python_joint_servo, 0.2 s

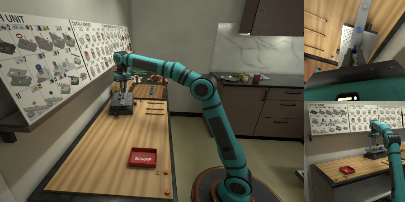R joints 28 23 61 0 96 30, 790 -381 189, 0 0 -100, 84 54 -1, 14. Camera 575 646 579, 1 -91 -42, -100 -2 2
arm.servo_j([0.480, 0.408, 1.061, -0.004, 1.671, 0.519])
arm.gripper.move(0.014)

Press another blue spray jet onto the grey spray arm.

arm.servo_j([0.480, 0.408, 1.062, -0.003, 1.669, 0.519])
arm.gripper.move(0.007)
